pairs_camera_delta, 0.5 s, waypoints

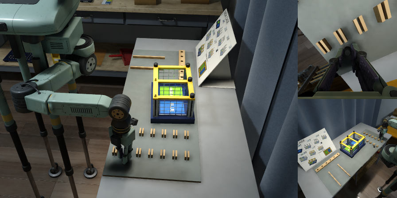R -97 220 1177, 0 78 62, 82 36 -44, 18. Base. Camera 1767, 0 -78 -62

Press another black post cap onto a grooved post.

position x=+0 y=-17 z=-13 rotation rx=-0.1 ry=+0.0 rz=+0.0 grip=-10
